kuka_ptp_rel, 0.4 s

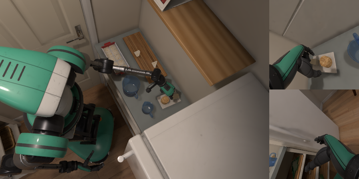R joints -51 16 -1 89 -1 37 113, 186 -235 766, 68 73 -11, 66 -67 -36, 96, tips 15 -12 123, 21 106 124, 4 106 125, -13 107 122, -28 104 102. L joints 32 22 -16 81 37 -63 -28, 612 222 944, 17 11 -98, -82 57 -8, 43, tips 15 -7 125, 15 -87 126, 6 -44 74, -9 -40 66, -21 -40 59. Torso joints 365. Base. Camera 348 -225 2089, 3 37 -93, 99 9 7

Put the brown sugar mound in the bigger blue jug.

R: PTP_REL {A1 0.09, A2 0.08, A3 -0.01, A4 -0.09, A5 0.03, A6 -0.02, A7 0.10}
L: PTP_REL {A1 -0.13, A2 -1.30, A3 -0.81, A4 -4.01, A5 -0.34, A6 3.65, A7 -1.48}
L: GRIP(43.2)
